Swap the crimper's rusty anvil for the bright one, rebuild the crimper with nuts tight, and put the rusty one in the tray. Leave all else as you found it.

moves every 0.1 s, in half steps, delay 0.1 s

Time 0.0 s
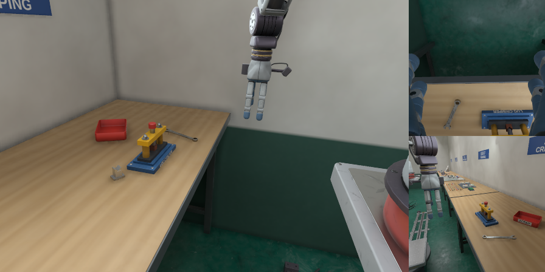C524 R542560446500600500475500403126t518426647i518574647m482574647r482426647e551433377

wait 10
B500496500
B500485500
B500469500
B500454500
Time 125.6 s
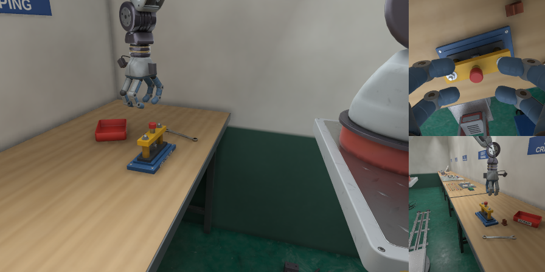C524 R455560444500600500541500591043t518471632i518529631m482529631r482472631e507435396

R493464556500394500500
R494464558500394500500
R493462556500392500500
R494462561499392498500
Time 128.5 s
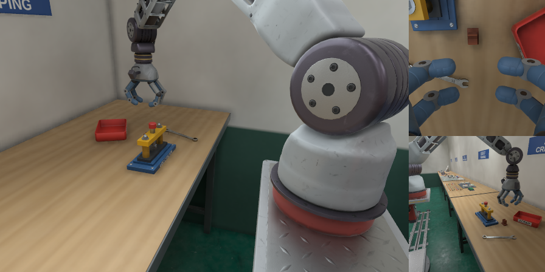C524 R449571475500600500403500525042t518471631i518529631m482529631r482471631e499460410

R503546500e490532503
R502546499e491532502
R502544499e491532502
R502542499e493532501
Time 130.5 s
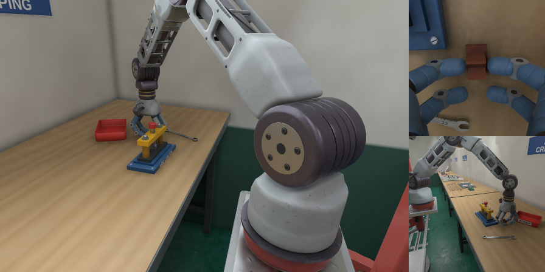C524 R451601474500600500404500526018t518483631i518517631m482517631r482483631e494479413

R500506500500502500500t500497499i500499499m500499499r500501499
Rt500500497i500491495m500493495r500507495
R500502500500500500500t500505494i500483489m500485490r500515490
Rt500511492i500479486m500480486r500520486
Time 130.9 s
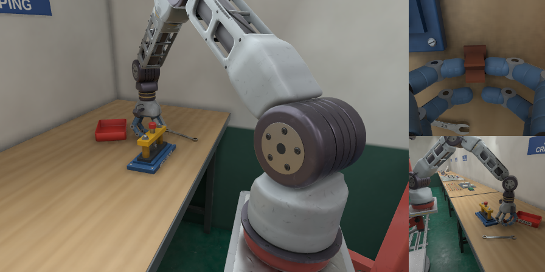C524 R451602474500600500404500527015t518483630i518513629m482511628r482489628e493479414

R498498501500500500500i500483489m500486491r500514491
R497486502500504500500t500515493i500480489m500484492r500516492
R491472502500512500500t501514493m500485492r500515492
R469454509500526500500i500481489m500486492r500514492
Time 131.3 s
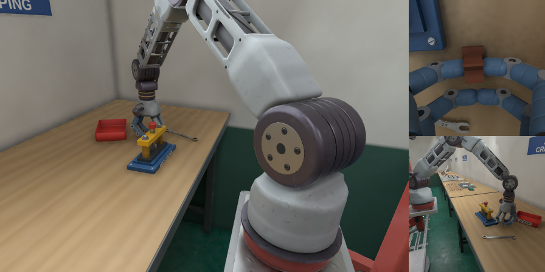C524 R451600474500600500404500529013t518483629i518512630m482506627r482495626e493479414

R439448517500542500500t501511494i500482489m500488493r500511493
R405452528500560500500t500508496i500485492m500491496r500509496
R383466532500572500500t499507497i500488493m500494497r500506497
R371478536500576500500t499506497i500490494m500495497r500505498
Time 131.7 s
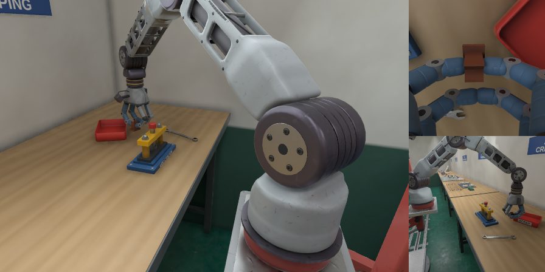C524 R437591478500600500418500558013t519483630i518512631m482506628r482495627e490481413

R376482536501572502500t500504498i500491496m500497499r500503499
R402496528501556502500t500503498i500493496m500498499r500501499
R432508520501536502500t500503499i500494497m500499500r500501500
R466510511501518502500t500503499i500495498r500501500
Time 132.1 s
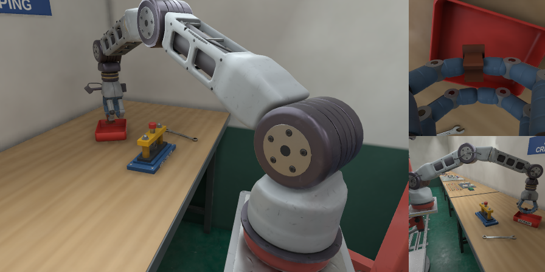C524 R415589484500600499451501587014t518483630i518512631m482506628r482494628e477501416

Rt500503499m500500499r500501500
hold
Rr500500499
Rt500503498i500496497m500499500
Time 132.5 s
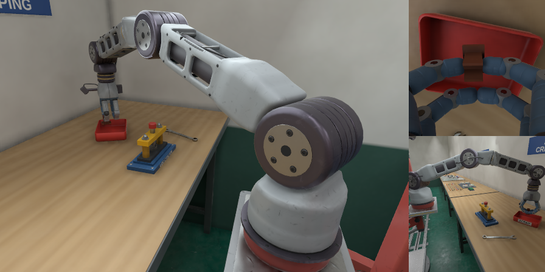C524 R412590485500600500455500590014t518482631i518512631m482507628r482493629e475508417

R501510502500506500500i500495497
R504530502500518500500
R506546501500524500500t500505498i500494497m500498499r500502500
R506546498500526500500r500503499
R504538499500520500500t500507497i500491496m500495498r500505498
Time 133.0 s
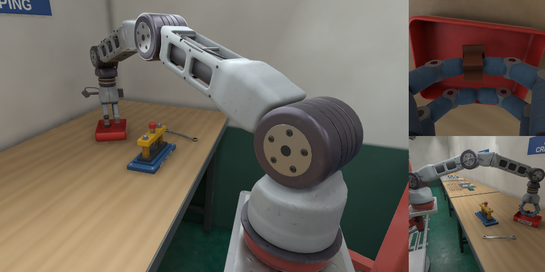C524 R413595485500600500464500593014t518482631i518512631m482507629r482493628e475509418

R503524500500514500500t500506498r500505499
R501514502m500496499r500504499
Rt500505498i500492496m500498499r500503499
Rt500504498i500493497m500499499r500501499
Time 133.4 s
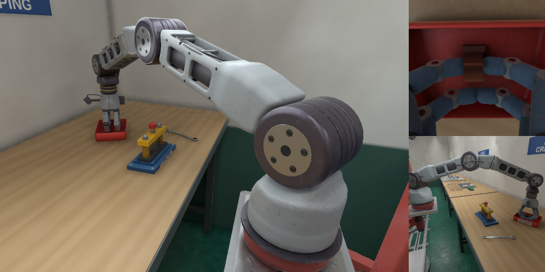C524 R413601485500600500474500597013t518483631i518512631m482506629r482494629e474511418

Rt500503499i500494498m500499500r500501500
Ri500495498m500500501r500500501
R502502499500502500500t500502499i500496498m500500501
Rt500501500i500498500m500500499r500500499
Rt500500499i500500499
R499502498t500499500i500501500m500500499r500500499
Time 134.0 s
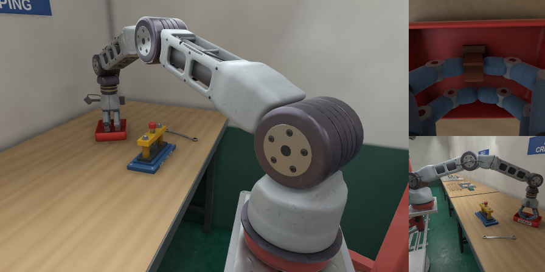C524 R414601485500600500475500597015t518482631i518513631m482507630r482493629e475511418

R500500497m500501500r500499500
Rt500499500i500501500m500502500r500498500
R500494497t500496500i500503500m500503500r500496500
R500478497t500494499i500507499m500509500r500491500
R502456499t500492500i500510499m500514501r500486501
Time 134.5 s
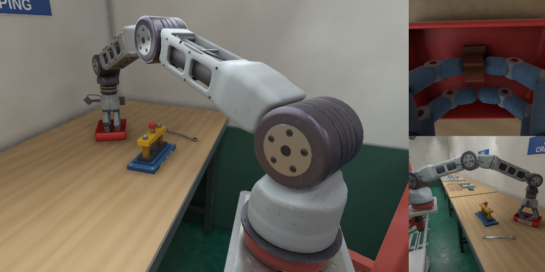C524 R414601485500600500475500597018t518480631i518515631m482509629r482491629e475510418

R507428499t500492500i500511499m500516501r500484501
R512410499t500491501i500511500m500515501r500485501
R518398497t500490506i500511503m500513503r500486503
R522406496t500489510i500511507m500513507r500487507
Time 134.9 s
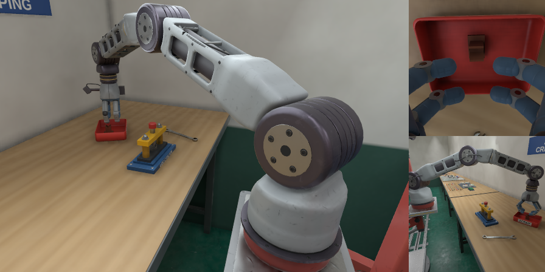C524 R415588484500600500475500597039t518471631i518526630m482525630r482476630e477502416

R523424497t500494509i500509508m500510508r500490508
R519448498t500498503
R512474499t500499499i500502502
Rt500501498
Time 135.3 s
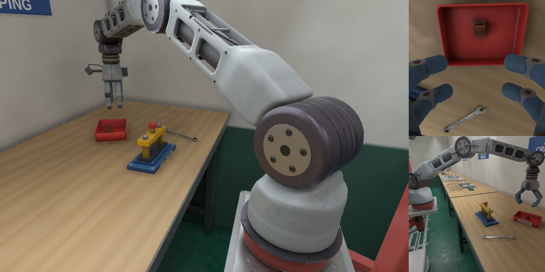C524 R419572484500600500475500597061t518461641i518538638m482538638r482462638e480492414

hold
Rt500502498
Rt500500499
hold
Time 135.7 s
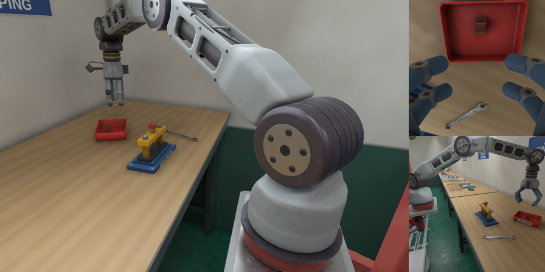C524 R420571484500600500475500597060t518462639i518538639m482538639r482462639e481492414

Rt500499501
hold
hold
hold
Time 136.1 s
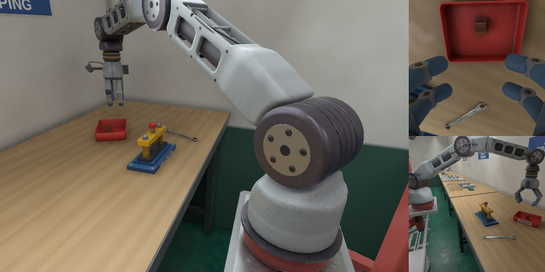C524 R420571484500600500475500597060t518462639i518538639m482538639r482462639e481492414

hold
hold
hold
hold
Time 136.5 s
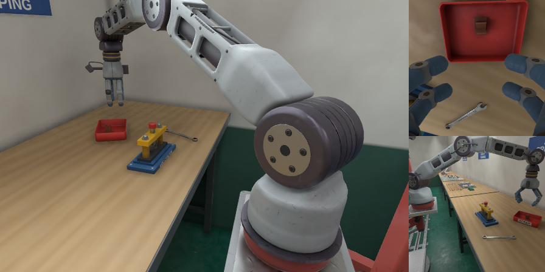C524 R420571484500600500475500597060t518462639i518538639m482538639r482462639e481492414

done
